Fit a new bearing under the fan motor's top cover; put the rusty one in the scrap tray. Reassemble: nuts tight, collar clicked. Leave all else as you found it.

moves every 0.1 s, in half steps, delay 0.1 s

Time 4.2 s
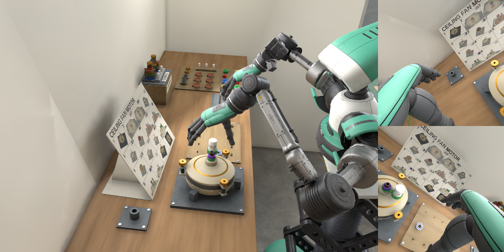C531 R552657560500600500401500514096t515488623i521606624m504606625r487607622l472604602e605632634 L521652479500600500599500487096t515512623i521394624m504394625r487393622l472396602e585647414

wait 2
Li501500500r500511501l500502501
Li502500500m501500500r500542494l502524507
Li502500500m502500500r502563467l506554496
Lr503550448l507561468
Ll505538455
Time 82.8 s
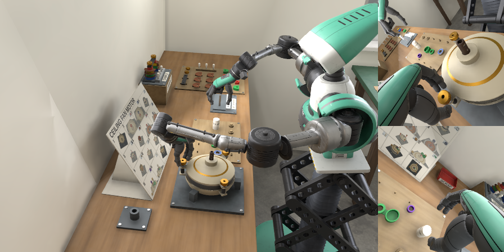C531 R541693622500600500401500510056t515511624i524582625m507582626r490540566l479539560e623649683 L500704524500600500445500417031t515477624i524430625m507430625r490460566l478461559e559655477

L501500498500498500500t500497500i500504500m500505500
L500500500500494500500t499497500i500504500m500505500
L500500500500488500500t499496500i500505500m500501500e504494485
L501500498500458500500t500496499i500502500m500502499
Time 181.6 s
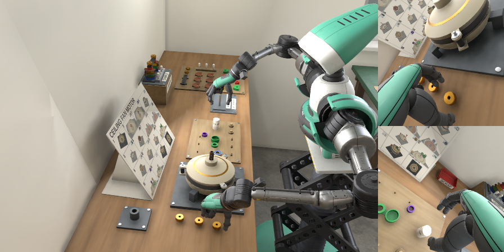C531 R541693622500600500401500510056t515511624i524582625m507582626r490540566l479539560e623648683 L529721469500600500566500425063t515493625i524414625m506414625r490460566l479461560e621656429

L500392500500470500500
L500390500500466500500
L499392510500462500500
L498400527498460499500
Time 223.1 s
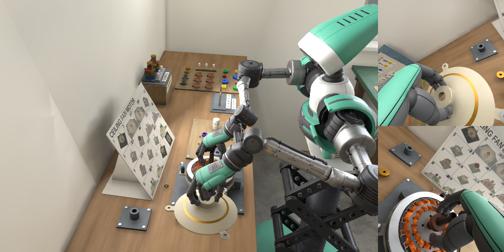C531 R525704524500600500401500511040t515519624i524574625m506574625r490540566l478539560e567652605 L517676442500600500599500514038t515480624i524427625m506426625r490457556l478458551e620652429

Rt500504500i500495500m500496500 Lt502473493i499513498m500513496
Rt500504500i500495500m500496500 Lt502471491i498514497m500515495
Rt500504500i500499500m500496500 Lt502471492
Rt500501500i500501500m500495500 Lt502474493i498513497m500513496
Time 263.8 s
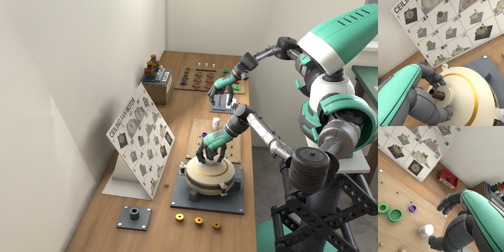C531 R542693620500600500401500511052t515514624i523580625m506580625r490540566l478539560e622651683 L526701521500600499600500508043t515483624i524424625m506424625r490457556l478458551e583649444

Lt500507500i500494500m500493500r500502504l500502504
Lt500505500m500496500r500503505l501503504
Lt500502500r500501506l501501505
hold
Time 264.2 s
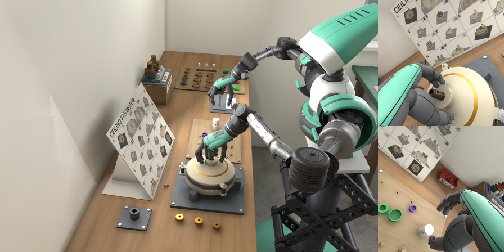C531 R542693620500600500401500511052t515514624i523580625m506580625r490540566l478539560e622651683 L526701521500600499600500508056t515489625i524418625m506417625r490460560l478461555e583649444

Lr500500504l500500503
L501494498
L501474498r500500502l500500502
L498450499r500500501
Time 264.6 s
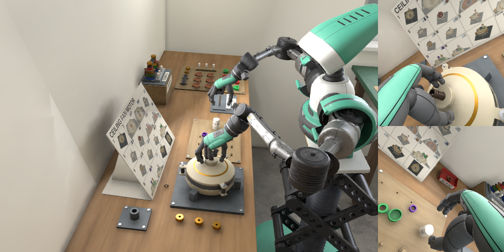C531 R542693620500600500401500511052t515514624i523580625m506580625r490540566l478539560e622651683 L526700521500600499600500508056t515489625i524418625m506418625r490460565l478461558e583649444

L488430498
L473426495500510500500
L445450493498540499500
L425478489500568497500
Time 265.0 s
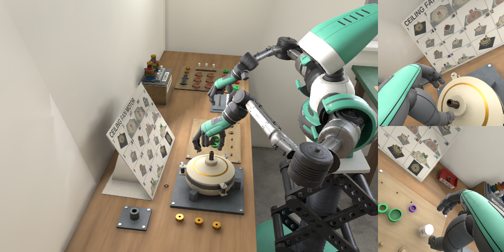C531 R542693621500600500401500511052t515514624i523580625m506580625r490540566l478539560e622651683 L522686521499600500600501501056t515489625i524418625m506418625r490460566l478461559e583646444

L424498488501582498500e508508494
L431504489502586501500e500504500
L438506490502588501500
L440504491503588500500
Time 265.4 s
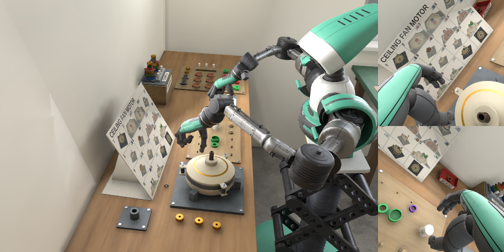C531 R542693620500600500401500511052t515514624i523580625m506580625r490540566l478539560e622651683 L506685518500600499583499444056t515489625i524418625m506418625r490460566l478461559e584647443

L437510491501590498500
L434516494500590500500
L441534502502586501500
L450548507502578501500
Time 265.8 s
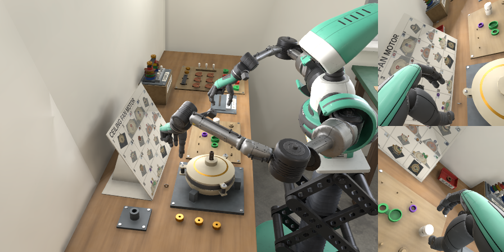C531 R542693620500600500401500511052t515514624i523580625m506580625r490540566l478539560e622650683 L493687516501600500531500405056t515489625i524418625m506418625r490460566l478461559e572650454

L465552510500554503500
L478546510499526502500
L489528504499508502500
L496510499499502502500
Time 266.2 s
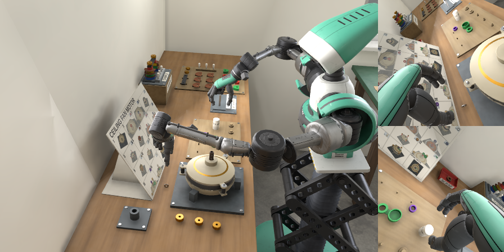C531 R542693621500600500401500511052t515514624i523580625m506580625r490540566l478539560e622650683 L486698519501600500498500400056t515489625i524418625m506418625r490460566l478461559e561655472

hold
hold
hold
Lt500501500i499497500m500503499
Lt500507501i497490501m499517492
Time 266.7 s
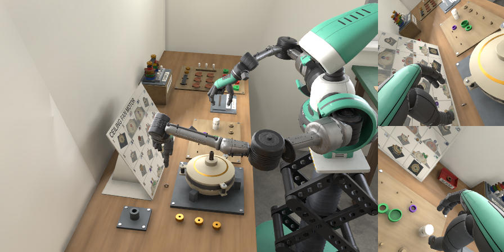C531 R542693620500600500401500511052t515514624i523580625m506580625r490540566l478539560e622650683 L486699519500600500497500400056t515489625i524418625m506418625r490460566l478461559e561655473

Lt500516500i494483500m499532475
Lt500520498i494481498m500533460
Lt500515498m499519461
Li496493498m501507476
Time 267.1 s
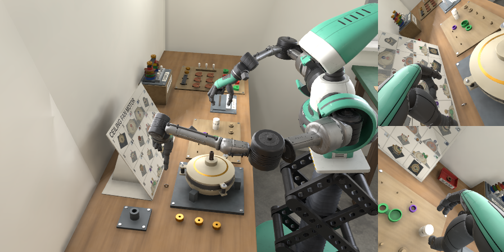C531 R542693620500600500401500511052t515514624i523580625m506580625r490540566l478539560e622650683 L486699519500600500497500400065t515507624i519398625m505454592r490460566l478461559e561655473

Li497498499
Lt500501500m500500496
Li499500500m500500498
hold
hold
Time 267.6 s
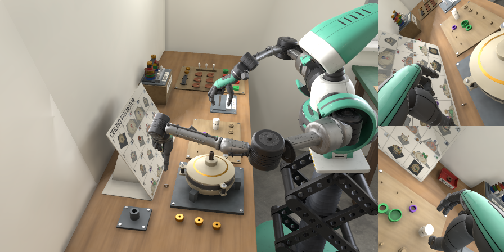C531 R542693620500600500401500511052t515514624i523580625m506580625r490540566l478539560e622650683 L486698519500600500497500400072t515512623i515394624m506456575r490460566l478461559e561655473

hold
L500516500t500496501i500502500
L497532500t500491502i500507502
L497538500t500486501i500511501e497510503
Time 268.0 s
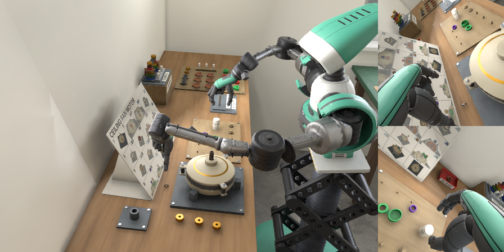C531 R542693620500600500401500511052t515514624i523580625m506580625r490540566l478539560e622650683 L486700519500600500497500400071t515512623i515395624m506456574r490460566l478461559e561655473

L497538500t500488501i500515498
L497538500t500493499i500512494
L497538500t500496496i500512486
L498538499t500493491i501511485
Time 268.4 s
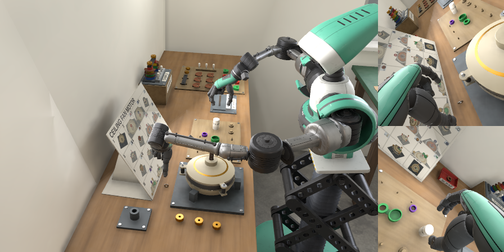C531 R542693620500600500401500511052t515514624i523580625m506580625r490540566l478539560e622651683 L485708519500600500498500400047t515497625i515412622m506456574r490460566l478461559e560658474

L500538500t500489483i501510490
L500538500t501491486i501503496
L500538500t501490490i500503499
L500538500t499498501i500505498
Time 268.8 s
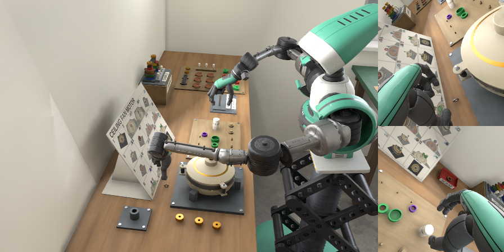C531 R542693620500600500401500511052t515514624i523580625m506580625r490540566l478539560e622651683 L485717518500600500498500400030t516485610i516425608m506456574r490460566l478461559e560662476

L502538501t500489500i502515495m500500497r500500498l501500498
L500536500t500497499i500501500m500501500r500500501l501500500
L500532500t501488494i501507498m500500499r500500499l500500499
L500518500t500507499i499493503m500500502r500500501l500500501
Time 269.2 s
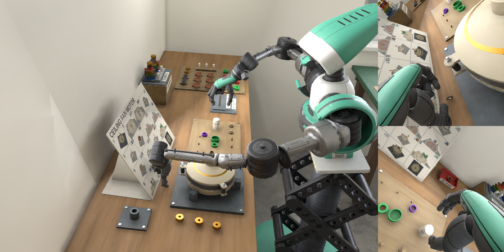C531 R542693620500600500401500511052t515514624i523580625m506580625r490540566l478539560e622651683 L485725518500600500497500400016t516476608i518434605m506457573r490460565l479461558e560666478

Lt500504500
Li499494502
hold
L501502498
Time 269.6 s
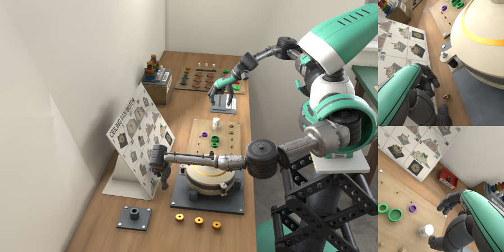C531 R542693620500600500401500511052t515514624i523580625m506580625r490540566l478539560e622651683 L485727518500600500498500400021t516479607i517428608m506457574r490460566l479461559e560667478

L502508494
L502516491
L502518491
L501518493
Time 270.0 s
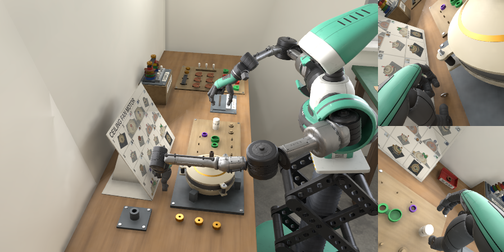C531 R542693620500600500401500511052t515514624i523580625m506580625r490540566l478539560e622651683 L485729517500600499498499400021t516479607i517428608m506457575r490460566l479461559e560668478

L501514493
L501508493
L499502492
L498500493501500498500
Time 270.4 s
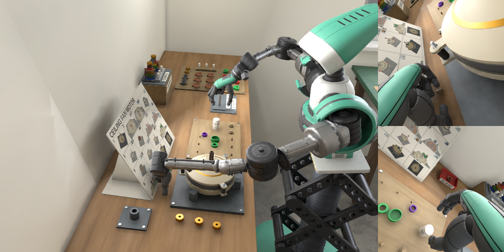C531 R542693620500600500401500511052t515514624i523580625m506580625r490540566l478539560e622651683 L485732516500600499497499400021t516479606i517428608m506457575r490460566l479461559e561669478

L500500494
L500498494
hold
hold
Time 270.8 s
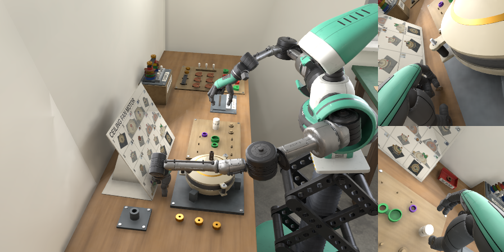C531 R542693620500600500401500511052t515514624i523580625m506580625r490540566l478539560e622651683 L485733514501600500497500400021t516479606i517428608m506457575r490460566l479461559e560669479

L501500498
hold
hold
hold
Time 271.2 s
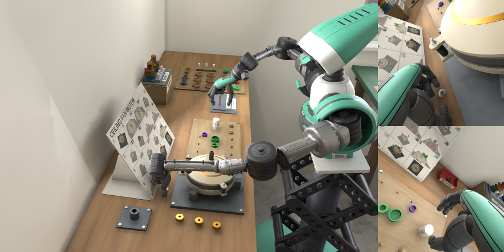C531 R542693620500600500401500511052t515514624i523580625m506580625r490540566l478539560e622651683 L485733514501600500497500400021t516479606i517428608m506457575r490460566l479461559e560669479

L499500507t500497500i500501500
L498502514t501492498i501508497m500500498r500500499l500500499
L498506514t500498500i500502500m500500499r499500500l500500501
L499510510t501496499i501505499r500500499l501500500
Lt501487496i502513495m500500498r500500498l500500498
